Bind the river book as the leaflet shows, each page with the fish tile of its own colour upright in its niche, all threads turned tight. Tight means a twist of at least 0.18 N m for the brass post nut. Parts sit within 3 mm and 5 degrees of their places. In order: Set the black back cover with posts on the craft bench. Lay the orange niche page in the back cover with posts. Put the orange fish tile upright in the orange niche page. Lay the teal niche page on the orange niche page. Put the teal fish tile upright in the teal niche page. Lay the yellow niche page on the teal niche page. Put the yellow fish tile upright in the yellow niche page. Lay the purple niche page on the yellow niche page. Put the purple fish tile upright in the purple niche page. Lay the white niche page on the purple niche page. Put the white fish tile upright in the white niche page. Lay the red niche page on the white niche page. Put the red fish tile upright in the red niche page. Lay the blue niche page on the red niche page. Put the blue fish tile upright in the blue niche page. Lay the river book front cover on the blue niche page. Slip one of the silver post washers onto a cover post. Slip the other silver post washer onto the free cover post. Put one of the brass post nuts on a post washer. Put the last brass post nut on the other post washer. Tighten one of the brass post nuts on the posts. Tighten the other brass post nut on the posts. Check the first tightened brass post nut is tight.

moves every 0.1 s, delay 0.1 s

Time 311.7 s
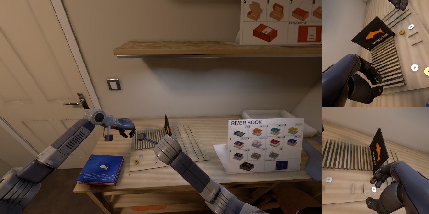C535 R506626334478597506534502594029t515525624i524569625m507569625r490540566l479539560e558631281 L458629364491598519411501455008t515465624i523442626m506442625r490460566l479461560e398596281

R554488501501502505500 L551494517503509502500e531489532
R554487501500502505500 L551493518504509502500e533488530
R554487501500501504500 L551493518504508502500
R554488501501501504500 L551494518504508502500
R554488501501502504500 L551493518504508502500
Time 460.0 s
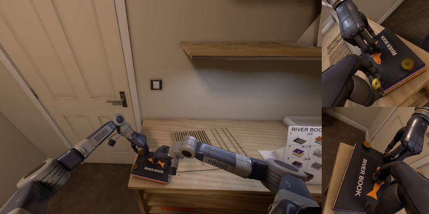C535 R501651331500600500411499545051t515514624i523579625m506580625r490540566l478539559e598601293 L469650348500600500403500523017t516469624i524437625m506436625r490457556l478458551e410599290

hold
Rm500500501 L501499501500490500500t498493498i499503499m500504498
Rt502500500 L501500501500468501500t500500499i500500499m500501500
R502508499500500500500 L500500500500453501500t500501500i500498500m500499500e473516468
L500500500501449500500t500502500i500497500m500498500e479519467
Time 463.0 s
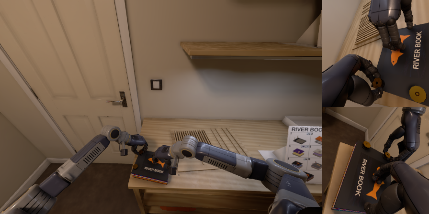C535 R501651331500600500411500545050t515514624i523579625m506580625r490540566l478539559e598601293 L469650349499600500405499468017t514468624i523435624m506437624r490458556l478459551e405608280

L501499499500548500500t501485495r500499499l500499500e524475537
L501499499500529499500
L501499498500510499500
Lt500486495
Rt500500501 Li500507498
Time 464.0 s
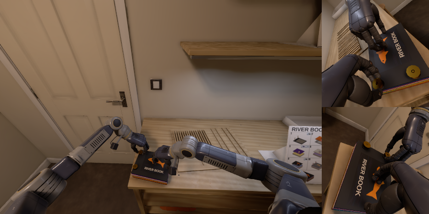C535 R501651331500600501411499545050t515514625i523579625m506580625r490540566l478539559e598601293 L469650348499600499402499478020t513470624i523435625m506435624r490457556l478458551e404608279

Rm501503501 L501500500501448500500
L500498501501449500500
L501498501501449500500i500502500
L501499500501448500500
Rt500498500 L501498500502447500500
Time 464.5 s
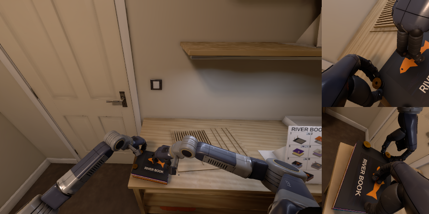C535 R501651331500600500411500545050t515514625i523579625m506580625r490540566l478539559e598601293 L470650348500600498463498407023t513471624i523434625m506434624r490457556l478458551e409620270

L501498501502446501500t501500501i501497501m500498501r500502505l501502504
L500499501501445501500t502498500i501499500m500500501r500503510l501503509
L500499501501445501500t502490498i500503499m500504499r500502508l501502506e539496528
L500499500501445501500t503482495i499508498m500508497r500500501l501500501
L500498501501446501500t502480493i499510497m500509496
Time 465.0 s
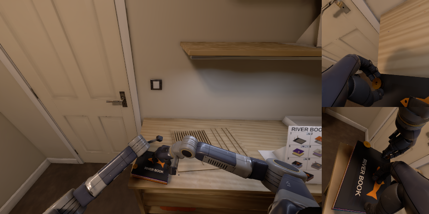C535 R501651331500600501411499545050t515514624i523579625m506580625r490540566l478539559e598601293 L470650348500600499560499420020t514469624i524434625m506435625r490460564l478461558e429622281

L500498501501478501500i499509498m500507498
L500498501501522500500t504481494r500500497l500499498e481503492
L499498501501547499500t505482494l500500498
L499498501501554499500t505483495r500499497l500499498e459507473
L500498501501555499500t504485495i499508498m500505498r500499497l500499498
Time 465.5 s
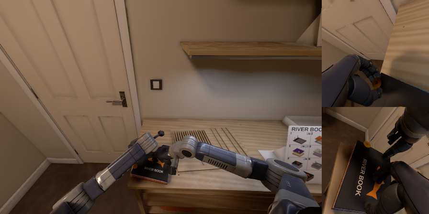C535 R501651331500600501411499545050t515514624i523579625m506580625r490540566l478539559e598601293 L470650348500600499549499413017t514468624i524435625m506437624r490459560l479460554e422623277

L501498501501555499500t503487496i499506498m500503499l500499498e464498477
L501498500501554499500t503489497i499505499m500502500r500499498l500499498
L501498500501553500500t503490497m500501499
L501499500500552500500r500499499
L501499500500550499500t502491498i500505499m500501499
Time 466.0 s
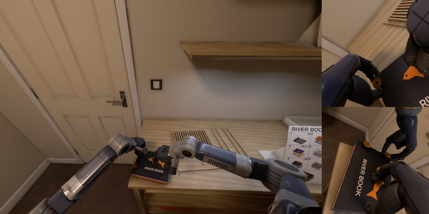C535 R501651331500600501411499545051t515514624i523579625m506579625r490540566l478539559e598601293 L469650348499600500451499413018t515469624i523435625m506437624r490458557l478458551e406617270

Rm501504501 L501499499500550499500t501492498
L502499499500551499500t501490497i499506498
L502499499499552499500t501491497
Rm501505502 L501498499499554499500t501490497i499507498m500503499
L501498499500546499500t501489497m500504499e522474535
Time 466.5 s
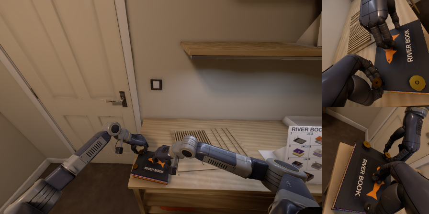C535 R501651331500600500411500545051t515514624i523579625m507579625r490540566l478539559e598601293 L469650349499600500400499491018t515468624i523434625m506437624r490457556l478458551e409605285

Rm500505502 L502498499501525499500t502487496i499509498m500505499
L501498498t502486496i499508498m500504499
Lt502487496i499507498m500503499
Lt502489497i499506498m500502499
L500499498499491500500t501493498i500503499m500501499
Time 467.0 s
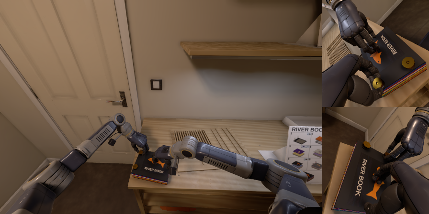C535 R501651331499600501411499545051t515514624i523579625m506579625r490540566l478539559e598601293 L470650349500600501403500523017t515469624i523435625m506438625r490457556l478458551e412601290

L500499498499470500500t500499500i500501500m500501500
L500499498500453501500t501501500i500499500m500499500
L500500498501448501500t501502500i500497500m500498500e479521465
Rm501505501 L500500499501449500500t502502500i500496500m500497500
L500500500501451499500i500497500
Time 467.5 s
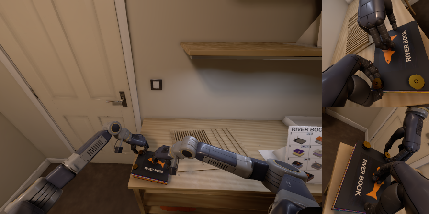C535 R501651331499600501411499545050t515514624i523579625m506580625r490540566l478539559e598601293 L469650348499600500410498457022t514471624i524434625m506434625r490457556l478458551e403611275

Rm501505501 L501499500501452499500i500501500
L501499500501451500500t500502500i500501500r500500501l500500501
L501499500501450500500m500499500r500501502l501502503
L501499500500449500500r500503504l500501503
L500499500500447501500t501500500m500501500r500502505l501502506e532508516
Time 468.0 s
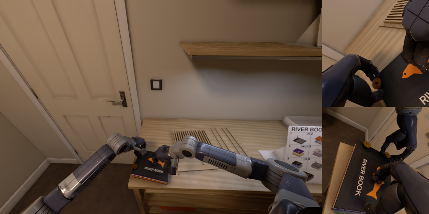C535 R501651331500600501411499545050t515514624i523579625m506580625r490540566l478539559e598601293 L470650348500600499481499402026t515473624i524433625m506433625r490458558l478459553e412621271

L500500500501446501500t501499500m500501500r500501507l501502506
L501500500501445501500t501493499i500502500m500503499r500500505l501501504e539497528
L501500500500445501500t500496500i500503500m500503500r500500504l500500502
L500499501500446501500t500495499i500502500r500500501
L500499500500474501500t501488497i499505499m500505499r500499498l500500498
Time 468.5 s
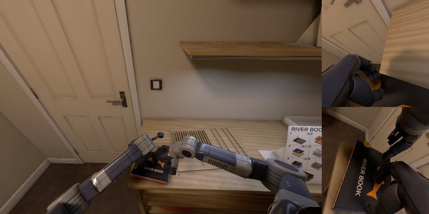C535 R501651331500600501411499545050t515514624i523579625m506580625r490540566l478539559e598601293 L470650349501600500574500432021t515471624i524435625m506435625r490460566l479461559e433620284

L500499500500518501500t503480493i499508497m500508496r500500497e485502494
Rt499498501 L498499500500546500500t503482494r500500497
L498499500500554500500i499508498m500509497r500500497l501499497e458506473
Rm500504502 L499499500500555500500t501483495r500500497
L500499500500555499500t500482494i499509498r500500497e462497476
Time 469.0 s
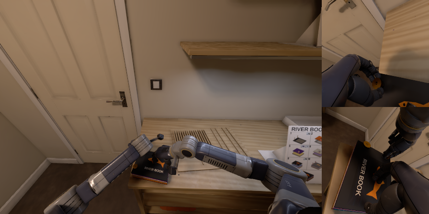C535 R501651331500600500411500545050t515514625i523579625m507581625r490540566l478539559e598601293 L470650348499600499532500405017t516469624i524436625m507437624r490460562l479460556e418622275

Rt500498500 L500499500500554499500t500483495i499508498m499507497r500500497l500500498
Rm500504501 L500499500501553499500t500486496i499507498m499506497l500500498
Rt500498500 L500499500501552499500t499489497i499506499m500505498r500499497l500500498
L500499500500550499500t499490497i499505498m500504498l500499498
L500499500500548499500t499492498i499504499m500504499
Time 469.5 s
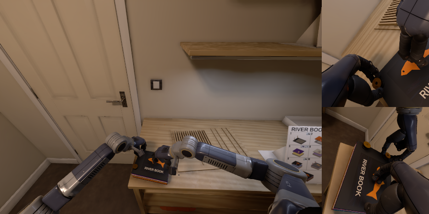C535 R501651331499600501411499545051t515514624i523579625m506580625r490540566l478539559e598601293 L469650348499600500438499422018t515469624i524435625m506437625r490459558l479460553e404614272

L500499500500548499500t499493498r499499499
L500499501500550499500t499492498l500499499
L500499501500552499500r499499499
Rm500504501 L501499500500550499500r500498499e524474538
L501498500500531499500t499493498
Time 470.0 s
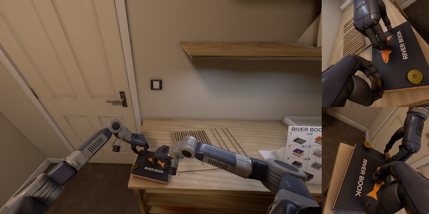C535 R501651331500600501411499545051t515514624i523579625m506580625r490540566l478539559e598601293 L469650349500600500400500505018t514469624i523435625m506437625r490458556l478458551e410602288

L501498500500511500500
Lt499493498m500503499
Rt501498500 Lt499493498i500503499
L500499500500496500500t499495499i500502499m500502499
L500500500500477500500t500498500i500501500m500501500
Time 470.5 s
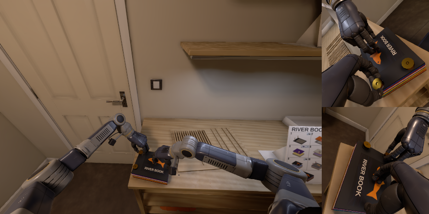C535 R501651331500600500411499545051t515514624i523579625m506580625r490540566l478539559e598601293 L470650348500600500403500522019t514470624i523436625m506437625r490457556l478458551e411601290

L500500499501457500500t500501500i500499500m500499500
L499500498500449500500t501502500i500497500m500498500
Rm500503501 L500501498500448500500t501503500i500496500m500497500e491527466
L501501499500449501500t501502500
L501500500500450500500i500499500
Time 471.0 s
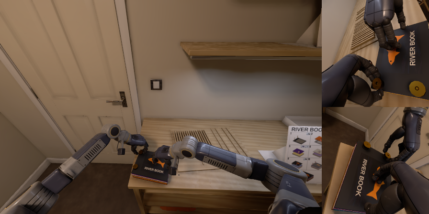C535 R501651331500600501411499545051t515514624i523579625m506580625r490540566l478539559e598601293 L469650348499600500417499444025t514473624i524432625m506434626r490457556l478458551e404614273

L501500500501449500500i500501500m500499500r500501502l500501501
L501500500500448500500t501501500i500501500m500499500r500504504l501503503
L501500500500448501500r500501505l500501504
Rt501499501 L500501500500447501500t501499500m501501500r500502509l501502508
L500501500500445501500r500500507e536503523
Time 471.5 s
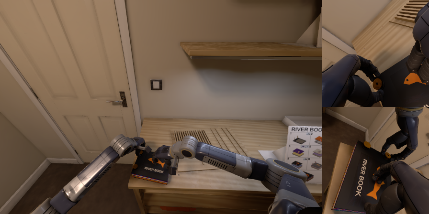C535 R501651331500600501411499545051t515514624i523579625m506580625r490540566l478539559e598601293 L470650349501600500500500400026t515474624i524433625m506433626r490459560l478460554e416623272

L500501499499445501500t501492499i500503500m500504499r500500503l501501503
L501501500499445502500t500497500m500503500r500500501l500500501
L501501500499446502500t500495499i500502500m500503499e543487530
L500500499500474501500t502488497i499504499m500505498r500500498l500499498
Rm501502501 L500500499499518501500t503480493i499507497m499509496r500500497
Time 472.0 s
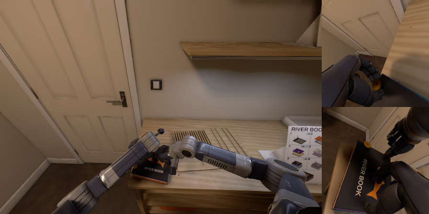C535 R501651331500600500411500545051t515514625i523579625m506581625r490540566l478539559e597601293 L470650349500600501583500444021t514471624i524435625m507436625r490460566l479461559e434620284

Rt501498500 L498500499499546501500t502486496i499505499m499507497l501499497
L498500499500554500500t500488496m500508497r500500497l501499498e459507473
Rt501497500m500501502 L498500499500555500500t499486496i500505499m500508497r500500497l501499498
L499500500500555500500t498484495i500506498m500509497l500500498e463498477
L499500500500554500500m500508497r500500497l500500498
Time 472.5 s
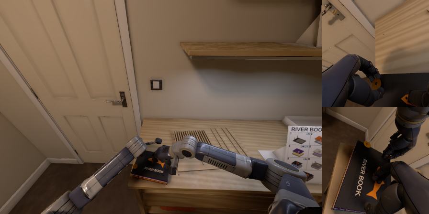C535 R501651331499600501411499545051t515514624i523579625m507580625r490540566l478539559e598601293 L470650348500600500511500401018t517469624i523437625m506437625r490460561l479459555e415623271

L499500500500553500500t498485496i499504499l500500498
R502508498 L499500500500552500500t498488496i499503499m500507497r500499497l500499498
Rt501499500 L499500500500551500500t498489497l500499498
Rm499502501 L498500501500550499500t498490497i500502499m499506498l500499498
L499500501499550499500r499499499
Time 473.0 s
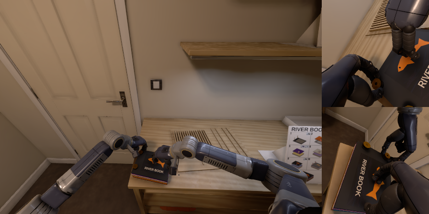C535 R501651331499600501411499545051t515513624i523579625m507580626r490540566l478539559e598601293 L470650348499600500424499435018t515469624i523437625m507436625r490459557l478459552e404613273

L499499501500550499500
Rt501499501 L500499502500552499500t498489497i499504499m500507497r500499499
L500499502500549499500e524473539
Rt501500501m500502501 L501498501500530499500m500508497r500499499
Lt498488496
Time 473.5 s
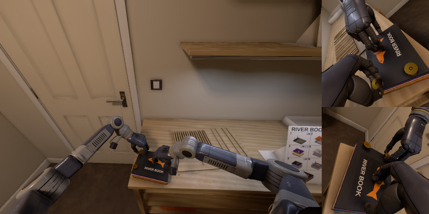C535 R501651331499600501411499545051t515514624i523579625m506580626r490540566l478539559e598601293 L469650349500600500402500519018t515469624i524436625m506436625r490458556l478458551e411602289

Rm500502500 L501498501500502500500
hold
hold
L501500500500477500500t498492498i500503499m500506498
L501500500500455500500t499498500i500501500m500502500e476521468
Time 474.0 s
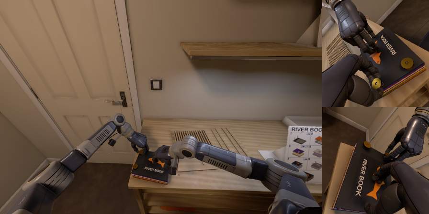C535 R501651331500600500411500545051t515514625i523579625m506580625r490540566l478539559e598601293 L469650348499600500402499518018t515469624i524436625m506436625r490457556l478458551e410604287

Rt501499500 L500500500500449500500t501501500i500499500m500499500
L500500500500450500500t501502500i500497500m500498500
L500500500500451500500i500497500m500498500
L501500500500452499500
Rt501498500m500501501 L501500500500452499500t500501500m500499500
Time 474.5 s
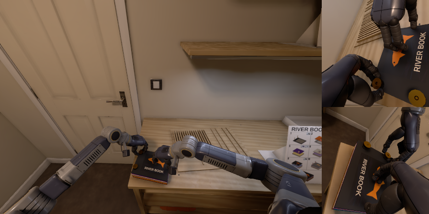C535 R501651331500600500411500545051t515514624i523579625m506581625r490540566l478539559e598601293 L469650349499600500428499431023t515472624i524433625m506433626r490457556l478458551e404615271

L501500499500451500500t500501500i500501500r500500501l500500501
Rm501500501 L501500499500450501500e525514505
L501500500500448501500t500501500r500502503l500500502
L501501500499446501500t500497501i500503501m500504500r500502509l501503508e536504523
Rt501499501 L500501500499445501500t500496499i499500500m500503499l501503507
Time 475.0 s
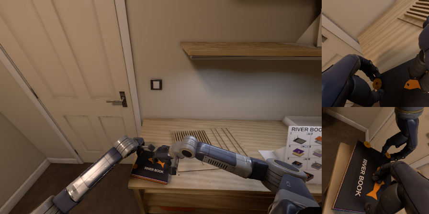C535 R501651331499600501411499545051t515513624i523579625m507580625r490540566l478539559e598601293 L470650349501600500514500401024t515473624i524434625m506433626r490459558l478458553e418622274

L500500500500445501500t501488497i499504499m500506498r500500504l501501503
Rt501500501 L500501499499445501500t502481494i499508498m500509497r500500497l501499498e544489530
Rm499501501 L500500499499462502500t503480494i499508498m500509497r500500497
Rm499500501 L500500500499504502500t504480494i499508498r500500497l500500498
L499500500499539500500t505482495m499508497r500500497l500500498
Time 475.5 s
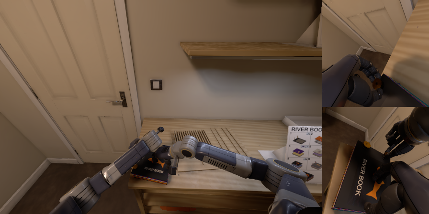C535 R501651331499600500411499545051t516514624i523579625m507581625r490540566l478539559e597601293 L470650349500600501582501442017t513469624i523437625m507437625r490460562l479460556e431620284

L499500499499553500500t504485495i499506498m499507497l500500498e459507475
Rt501499500 L500501499499555501500t503487496i499505498m500505498r500499497l500499498
Rt501499500 L500501500499555500500t501490497i499504499m500503499r500499497l500499498e462499476
L500500500500555500500t500491498l500499498
L500500499500554500500r500499498l500499498
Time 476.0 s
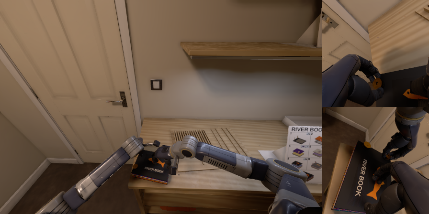C535 R501651331499600501411499545051t515514624i523579625m506580625r490540566l478539559e598601293 L470650349500600499497499400018t516470624i523435625m506438625r490459558l478459553e411621271

L500500499500552499500e473480499
L500501499499549499500t499492498m500503499
L500501499499548500500t499493498r499499499
L500500500499548500500t499494498i500504499
L500500500499549499500t499495499m500503499
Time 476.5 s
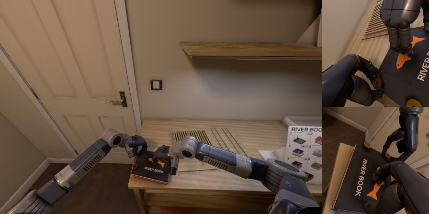C535 R501651331499600501411499545051t515513624i523579625m506580625r490540566l478539559e598601293 L469650349499600500417499444018t515469624i523435625m506437625r490458556l478458551e403610276

Rm501500501 L500500500499551499500
Rt501500501 L500500500499553499500t499494499i499505499
L501499499500538499500
L501499499500516500500
L500499499499504500500t499495498i500503499m501502499
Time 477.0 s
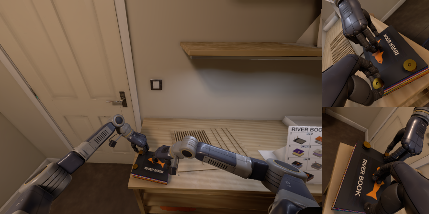C535 R501651331499600501411499545051t516514625i523579625m507580626r490540566l478539559e598601293 L469650349500600501402500522018t515470624i523435625m506437625r490458556l478458551e411601289

Lt499497499i500502499m501501499r500500501l501500501
L500500499r500500502l501501502
Rm499501500
L500500499500484501500t500498500i500501500m500501500r500501500l500501500e488505489
Rt500500499 L500501499500461501500t501500500i500499500m500500501r500500498l500500499
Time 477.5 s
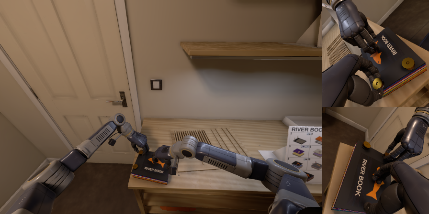C535 R501651331500600500411499545051t515514625i523579625m507580625r490540566l478539559e598601293 L470650349500600500402500520019t515470624i524435625m507437625r490458558l479459553e410602288

L500501499500450500500t500502500i500498500m500498500
L500500498500450500500t501503500i500497500m500497500l500499499e488526466
Rm500500501 L501499499500450500500
Rt501500501i500501501 L501499500501450500500i500499500e504523477
L501499500501450500500m500499500r500500501l500500501
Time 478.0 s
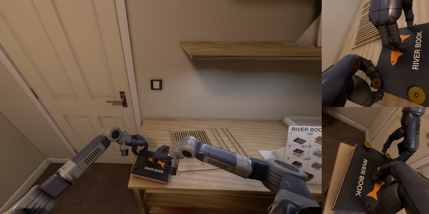C535 R501651331499600501411499545051t515514624i523579625m506580625r490540566l478539559e598601293 L469650348499600499425499434026t515473624i524432625m507433625r490458556l478458551e404615271

L501500500500449500500t500501500r500501502l501501504
Rt501500501 L501500500500448500500r500501506l500501504
L501500500500447501500r500501504l501501504
Ri501501500 L501501500500446501500t500496500i500504500m500504500r500501507l501502505e534504521
Rt501500500m501500501 L501501500500445501500
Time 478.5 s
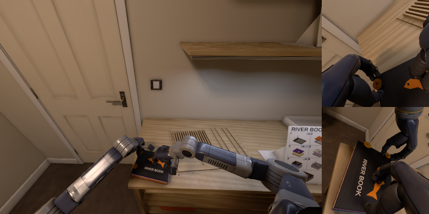C535 R501651331499600500411499545051t515514625i523579626m506580625r490540566l478539559e598601293 L470650349501600500513500401027t515474624i524432625m507432626r490459561l478460556e419623274

L500500500500445501500
Ri500501500 L500501500499446501500t501496499i499500500m500502499e542489531
L501500499499459501500t502489497i499503499m499504498r500499498l500499498
Rm500499500 L501499499499500501500t503483495i499505498m499506497r500500497l501500497
L499500500499537501500t503486496l501500497
